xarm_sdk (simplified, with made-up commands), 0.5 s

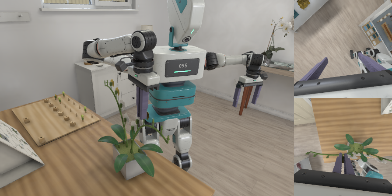R 477 -330 363, -1 -1 -100, -97 -23 2, 9. L 280 359 217, 0 0 -100, 0 -100 0, 128. Base. Camera 1042 -501 713, -86 29 -43, 31 95 2
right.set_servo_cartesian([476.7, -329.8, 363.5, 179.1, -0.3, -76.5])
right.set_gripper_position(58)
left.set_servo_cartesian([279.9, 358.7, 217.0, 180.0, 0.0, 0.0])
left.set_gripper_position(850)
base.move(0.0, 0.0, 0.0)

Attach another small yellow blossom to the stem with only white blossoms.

right.set_servo_cartesian([476.7, -330.0, 355.9, 179.1, -0.2, -76.6])
right.set_gripper_position(0)
